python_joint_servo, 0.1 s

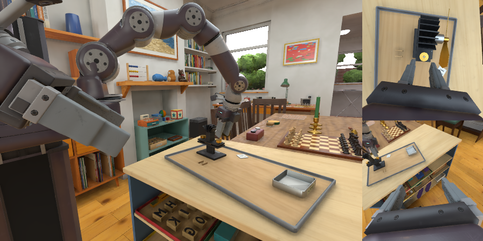R joints -20 1 40 122 124 41 20, 372 53 277, 36 70 -62, 88 -47 -3, 94. L joints 57 49 19 76 -29 45 -52, 245 609 131, -33 12 -94, 30 95 2, 37. Torso joints 743. Base. Camera 586 -56 326, -65 74 -18, 76 65 -3
right.servo_j([-0.343, 0.015, 0.695, 2.131, 2.163, 0.713, 0.356])
right.gripper.move(0.094)
left.servo_j([0.988, 0.847, 0.339, 1.321, -0.508, 0.786, -0.899])
left.gripper.move(0.037)
torso.move(0.743)
base.move(0.000, 0.000, 0.000)

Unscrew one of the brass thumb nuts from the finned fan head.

right.servo_j([-0.342, 0.014, 0.695, 2.132, 2.162, 0.714, 0.356])
left.servo_j([0.986, 0.893, 0.323, 1.282, -0.530, 0.811, -0.951])
